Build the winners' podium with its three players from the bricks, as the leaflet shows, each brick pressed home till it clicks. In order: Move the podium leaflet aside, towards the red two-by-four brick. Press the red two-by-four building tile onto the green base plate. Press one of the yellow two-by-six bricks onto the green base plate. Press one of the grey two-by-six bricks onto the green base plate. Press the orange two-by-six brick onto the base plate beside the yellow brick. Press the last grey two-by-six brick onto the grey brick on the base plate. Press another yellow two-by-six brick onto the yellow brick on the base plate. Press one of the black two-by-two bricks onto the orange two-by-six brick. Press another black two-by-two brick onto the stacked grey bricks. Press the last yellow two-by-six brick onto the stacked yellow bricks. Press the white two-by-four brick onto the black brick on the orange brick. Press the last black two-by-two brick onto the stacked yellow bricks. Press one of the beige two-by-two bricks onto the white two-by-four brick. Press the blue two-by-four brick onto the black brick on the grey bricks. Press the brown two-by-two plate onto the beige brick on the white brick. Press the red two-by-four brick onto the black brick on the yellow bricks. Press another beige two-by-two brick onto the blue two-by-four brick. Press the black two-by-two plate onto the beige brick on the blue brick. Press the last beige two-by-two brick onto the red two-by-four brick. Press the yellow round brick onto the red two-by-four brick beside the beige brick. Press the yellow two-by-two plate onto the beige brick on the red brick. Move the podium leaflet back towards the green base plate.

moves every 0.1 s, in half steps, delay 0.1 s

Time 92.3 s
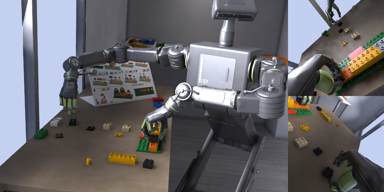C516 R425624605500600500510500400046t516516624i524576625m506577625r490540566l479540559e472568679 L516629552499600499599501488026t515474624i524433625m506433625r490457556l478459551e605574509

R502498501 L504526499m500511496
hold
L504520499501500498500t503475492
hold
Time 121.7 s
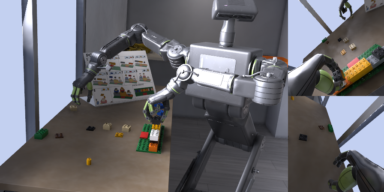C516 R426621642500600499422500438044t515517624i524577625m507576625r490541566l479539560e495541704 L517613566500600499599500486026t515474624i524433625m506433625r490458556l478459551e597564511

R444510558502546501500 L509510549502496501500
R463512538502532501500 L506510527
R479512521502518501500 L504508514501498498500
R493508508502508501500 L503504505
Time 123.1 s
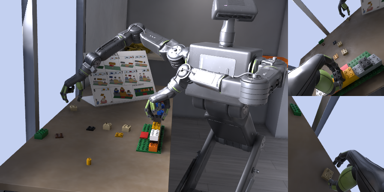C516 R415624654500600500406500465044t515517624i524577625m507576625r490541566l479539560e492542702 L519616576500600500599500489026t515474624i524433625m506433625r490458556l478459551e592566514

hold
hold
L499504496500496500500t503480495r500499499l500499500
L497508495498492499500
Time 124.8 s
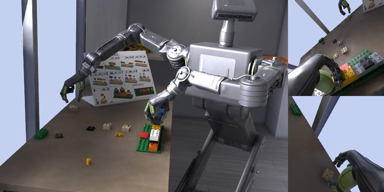C516 R415624654500600500406500465044t515517624i524577625m507576625r490541566l479539560e492542702 L518619576500600499600500491026t516474624i524434625m506433625r490457556l478458551e592568514

L503526499
L503522499
L503522499t502475491
hold
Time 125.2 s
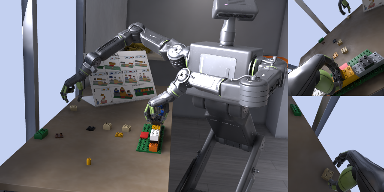C516 R415624654500600500406500465044t515517624i524577625m507576625r490541566l479539560e492542702 L518620576499600499600501491026t515475624i524434625m506434624r490457556l478458551e592568514

hold
R504514495 L503512499t502475493
R504530493500502500500t500505500i500498500m500498500r500500499l500500499 L505504497t502482496i499509498m500507498
R504536495t500500501i499500500m500501500r500499500l500501500 L503502499t500494499i500503499m500503499
R503530497t500505500i500497500m500498500r500500499l500500499 L503500499t500501500i500499500m500499500
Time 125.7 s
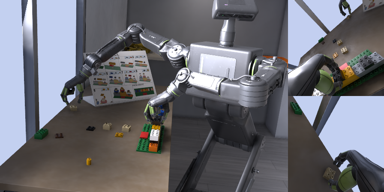C516 R415629653500600500406500466041t516519624i524576625m507576625r490540566l479539559e490544701 L518620576500600499600500491026t515475624i524434625m506433624r490457556l478458551e592568514

R504518499t499499500i500499500m500500501r500500501l500500501 Lt500503500i500497500m500497500
R503510499499500502500t499504500i500496500m500496500 L504496499t500505500i500495500m500495500
R502504501t500504500i500496500m500496500 L504476499t500506500i500492500m500493500r500502504l501502502
Rt500504500i500496500m500495500 L503450499t500504500l500501503
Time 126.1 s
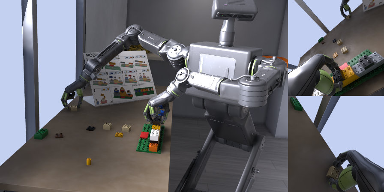C516 R415633653500600500406500466037t515521624i524573625m507574625r490540566l479539560e489545701 L518619576500600499600500491035t515479624i524430625m506430624r490457556l478458551e592567514

Rt500504500i500496500m500495500 L500422500i500496500r500502507l501502506
R503498499t500503500i500496500m500495500 L502402501m500499500l500500504e497438501
Rt500504500i500496500m500495500 L507392498m500499500r500500504l500500502e501428504
Rt500502500i500499500m500499500 L511390493m500500501r500500502l500500502
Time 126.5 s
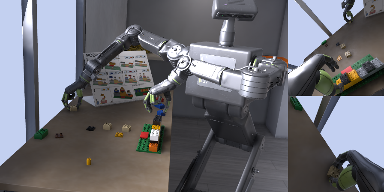C516 R415633653500600500406500466029t515524624i524569625m507569625r490540566l479539560e489545701 L518602576500600499600500491042t515482624i524425625m506425624r490460563l478460557e592554514

Rt501510497i499497499m499496498r500500498l500500498 L518394489r500500502
R503494499t502518495i499493498m499493497r500500497l501500497 L524394483r500500502
R504476499t502520494i499491497m499491496 L533398477l500500501
R510454501500496500500t501519495i499490498m500490497r500500497l501501497 L538402474
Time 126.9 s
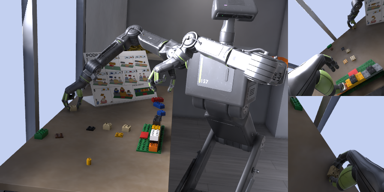C516 R416633653500600500406500466027t515526624i523569625m506568625r490540564l479539558e490544701 L522579573500600499600500491043t515482624i524425625m506425625r490459565l478460558e598543513

R539440504500480500500r500500497 L537412476
R567436507500464500500l501500498e557458533 L532424479503500499500
R588450507500452500500r500500497l500500498e568476543 L524446483l501501501
R597466497500446500500e571500548 L514466490
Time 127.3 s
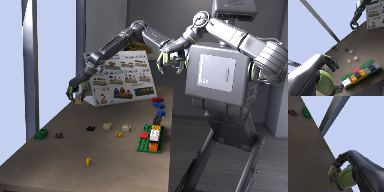C516 R425621654499600500414500449026t515526624i523568625m506568625r490540561l479540555e501536708 L529561568500600500600500491043t515482624i524425625m506425625r490459566l478460559e604536512

R595482478498442499500r500501497l500500498 L506484495
R589492457499440497500
R581500436501440498500r500501498l500501498 L501500498
R576504421501442498500 L501500496
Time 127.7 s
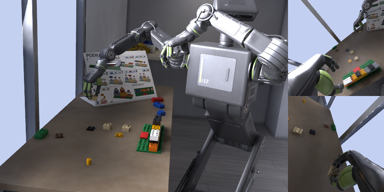C516 R445618649499600500442499419026t515526624i523568625m506568625r490541558l479540553e509541714 L530558568500600500600500491043t515482624i524425625m506425625r490459566l479461560e605535512

R568506412501444498500
R563508409499448497500r500501499l500501499
R561506408498448499500
R561504408498448499500
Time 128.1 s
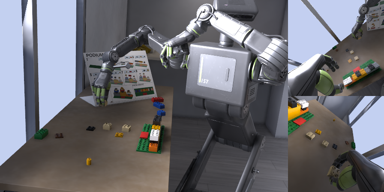C516 R459620630500600500479500402026t515526624i523568625m506568625r490542557l478541551e500547710 L530558567500600500600500491043t515482624i524425625m506425625r490459566l479461560e605535512

R561500408500448500500r499501499
R562498411500448500500
R562494411500446500500
R562490411498446499500
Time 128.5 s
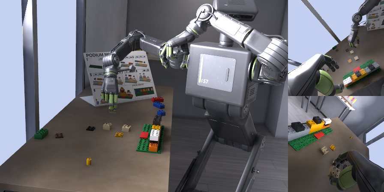C516 R472620611500600500518500402026t515526624i523568625m506568625r490542556l478542551e486555700 L530559567501600500600499491043t515482624i524425625m506425625r490459566l479461560e605535512

R563488413498446499500
R563488413500446500500
R565486414500446500500
R565484414500446500500
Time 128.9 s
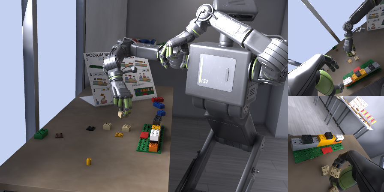C516 R485618592500600500556500417026t515526624i523568625m506568625r490542556l478542551e473565680 L530559567501600500600499491043t515482624i524425625m506425625r490459566l479461560e605535512

R565482414498446499500e457536377
R565482414498446499500
R567482416500446500500
R567482416500446500500
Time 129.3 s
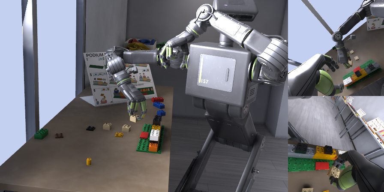C516 R499615573500600500584500446026t515526624i523568625m506568625r490542556l478542551e465573652 L530559567501600500600499491043t515482624i524425625m506425625r490459566l479461560e604536512

R563484421500448500500
R557488428498454499500
R545498445498464499500e518502405
R533504462499474502500
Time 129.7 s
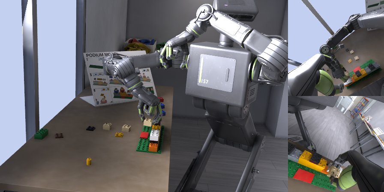C516 R511612556501600500598499480026t515526624i523568625m506568625r490542556l478542551e468575626 L530559567501600500600499491043t515482624i524425625m506425625r490459566l479461560e604535513

R519506481499486502500
R509506492
R503506499500498500500
R503504499
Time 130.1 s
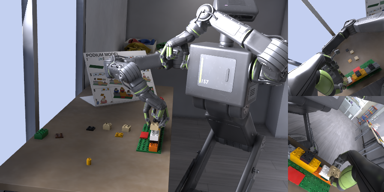C516 R514614553500600500599500489026t515526624i523568625m506568625r490542556l478542551e469576622 L530559567501600500600499491043t515482624i524425625m506425625r490459566l479461560e604535513

hold
hold
hold
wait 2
R503498503
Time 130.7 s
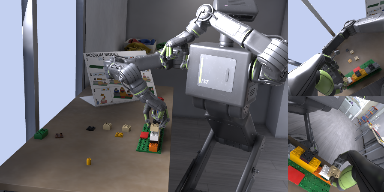C516 R514614552500600500599500490026t515526624i523568625m506568625r490542556l478542551e469576621 L530559567501600500600499491043t515482624i524425625m506425625r490459566l479461560e604535513

L503498503
hold
hold
hold
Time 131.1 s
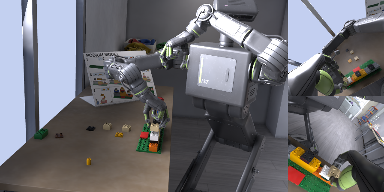C516 R514615553500600500599500490026t515526624i523568625m506568625r490542556l478542551e469576622 L530559567501600500600499491043t515482624i524425625m506425625r490459566l479461560e604535513

R503502503501500498500
R505506504
R504508501
R504506501
R502506501
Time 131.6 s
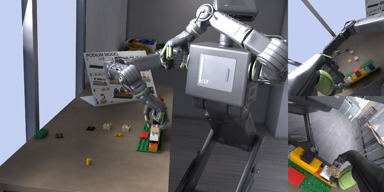C516 R515616553501600500599499490026t515526624i523568625m506568625r490542556l478542551e469577622 L530559567501600500600499491043t515482624i524425625m506425625r490459566l479461560e604535513

R502504501
R502502501
Rt500518495i499490497
hold
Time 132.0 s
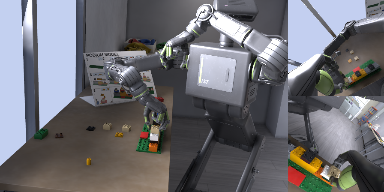C516 R515617553501600500599499489026t515526624i523568625m506568625r490542556l478542551e470577622 L530559567501600500600500491043t515482624i524425625m506425625r490459566l479461560e604535513

hold
R502504501t501522493i499488497m499489496
R502510501t501523492m499488495
R502518501t501524492
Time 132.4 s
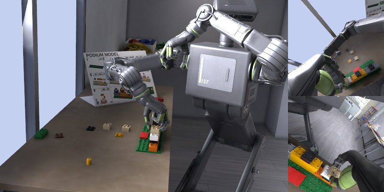C516 R515617553501600500599499489026t515526624i524567625m506567625r490542556l478542551e470577622 L530559567501600500600500491043t515482624i524425625m506425625r490459566l479461560e604535513

R502524501
R500520500m500489496
Rt502525492
hold
hold
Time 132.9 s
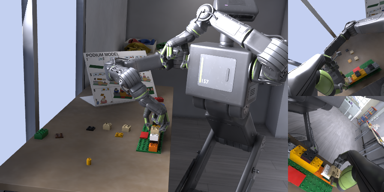C516 R515618553501600500599499489026t515527624i524567625m506567624r490542556l478542551e470578622 L530559567500600500600500491043t515482624i524425625m506425625r490459566l479461560e604535513

Lt500500501i499499501
Lt500507502i498491502m500510495
Lt500517502i496482502m499523480
Lt500525499i493475498m500529461
Lt500523497i494480497m501520456
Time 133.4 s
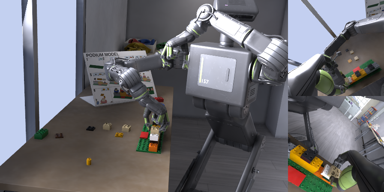C516 R515618553501600500599499489026t515527624i524567625m506567624r490542556l478542551e470578622 L530559567500600500600500491056t515498626i520406627m505448604r490459566l479461560e604535513

Li495488497m501508472
hold
Lm500500496
hold
R502514501 L502506488500496500500t500489501i500511501
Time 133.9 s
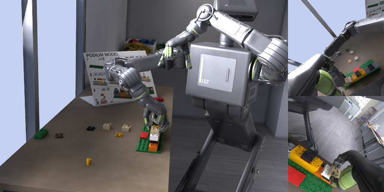C516 R515618553501600500599499489026t515527624i524567625m506567624r490542556l478542551e470578622 L530559567500600500600500491071t515512623i515396624m506456575r490459566l479461560e604535513

R502504501 L506516468500486500500i500512501
R502500501t501513497i499494498m500494498 L509530444500474500500t500487500i500513499e537508482
R502498501t501500500i500499500m500499500 L512542424499464502500t500490496i500511490
R502498501t500498500i500502500m500502500 L513548414499458502500t500488490i501513483
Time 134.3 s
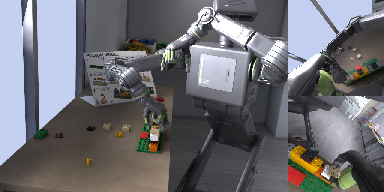C516 R515618553501600500599499489027t516526624i524568625m507568625r490542556l478542551e470578622 L531563559500600500600500505051t515499624i515410624m506456574r490459566l479461560e611538509

Rt500496500i500504500m500504500 L516550411500456500500t501487484i501510485
R499486502t499494500i500506500m500506500r500499502l500499501 L515550408500454500500i500503493
R499464502t499494500i500506500m500506500r501497503l500500503 L515552408500454500500t500496492i500501498
R487444506500508500500t500495500i500505500m500505500r500498506l500499503 L515552408498454499500t499499500
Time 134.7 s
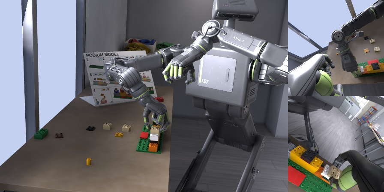C516 R514616553501600500599499489037t515521624i524573625m507573625r490542557l478541552e469577622 L534575539500600501593500537031t516485609i516422609m506456574r490459566l479461560e620544505

R464436514500520500500r500499504l501497504 L515552408498454499500t500496500i501506497m500500498r500500498l500499498
R438452522500532500500r500500503l501498505e482474557 L514552410500454500500t500498500i500501500m500501500r500501500l500499500
R419484529500542500500r500500502l500500503e482482576 L512552409500456500500t501494497i501504498m500500498r500500498l500500499
R407514533502548501500r500500502l500501503e487496588 L512552409497456501500t500501499i499497501m500500501r500500501l500500501
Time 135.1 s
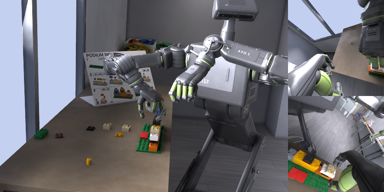C516 R505606556501600500596499472044t515517624i524577625m507577625r490540562l478539557e466571633 L537587519500600501575499566026t516482608i516425607m506457573r490460565l479460559e626550504

R406526533502550501500r500500502e492500584 L513552407497454501500t500502499i500498500
R408526532500550500500r500500502 L513552407498454499500l500500501
R408528532499550502500r500500502 L515552408500454500500m500500501
R407528533499550502500l501499501 L515550408500454500500e496518499
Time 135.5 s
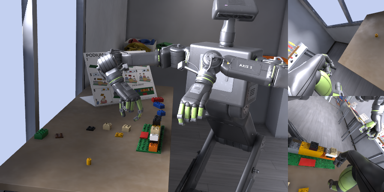C516 R484611563501600500579499439044t515517624i524577625m507577625r490540565l478540559e465572650 L540598499500600500549500587028t516483607i516423607m506456574r490460566l479461560e627556503

R407526533499550502500 L515552408500454500500
R415524530499546502500 L512552409497456501500
R427522525501540503500 L512552409497456501500
R443516520502530501500 L513548414500458500500
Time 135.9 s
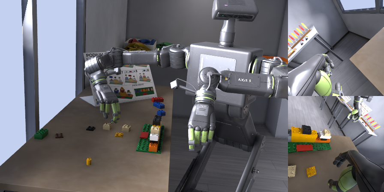C516 R465617570500600500553499415044t515517624i524577625m507577625r490540566l479539560e467571662 L543610479500600500517500599028t516483607i516423607m506456574r490460566l478461560e624561503

R462510515500520500500 L514540425500464500500
R481504508499512502500 L510530442497472501500
R494500505 L506520462497480501500
L505510478500488500500
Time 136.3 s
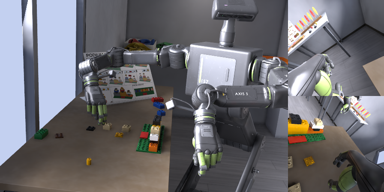C516 R457620572500600500541500409044t515517624i524577625m507577625r490540566l479539560e467571664 L545619464500600500492500600028t516483607i516423607m506456574r490460566l478461560e619565504

L502504492500496500500
L503500499
L502498501
hold
